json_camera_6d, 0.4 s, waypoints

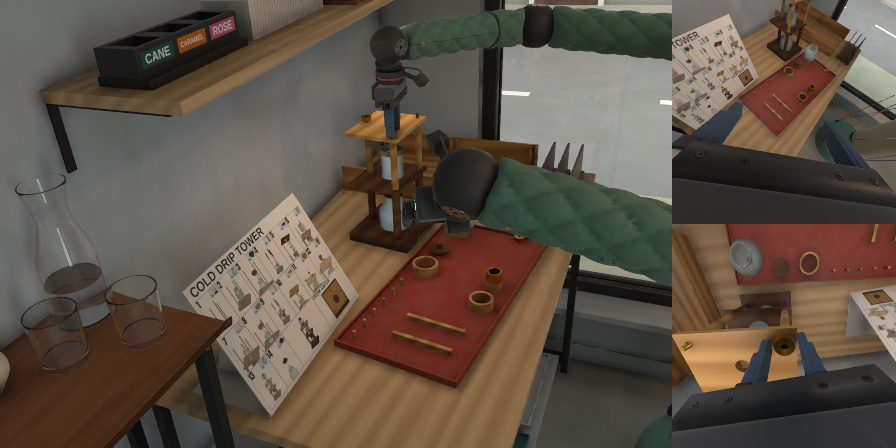R 141 -235 1606, 9 87 49, -37 48 -79, 37. L 172 -12 1013, 4 19 98, 100 -9 -2, 110. Camera 927, -9 -87 -49
{"right": {"position": [0.141, -0.235, 1.606], "rotation": [0.923, 0.111, -0.368, -0.374, 0.483, -0.792], "gripper": 0.037}, "left": {"position": [0.172, -0.012, 1.013], "rotation": [-0.083, -0.979, 0.188, 0.996, -0.088, -0.019], "gripper": 0.110}}

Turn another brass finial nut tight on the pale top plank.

{"right": {"position": [0.141, -0.235, 1.606], "rotation": [0.859, -0.315, 0.402, 0.504, 0.387, -0.772], "gripper": 0.036}, "left": {"position": [0.172, -0.012, 1.013], "rotation": [-0.084, -0.978, 0.189, 0.996, -0.089, -0.018], "gripper": 0.110}}
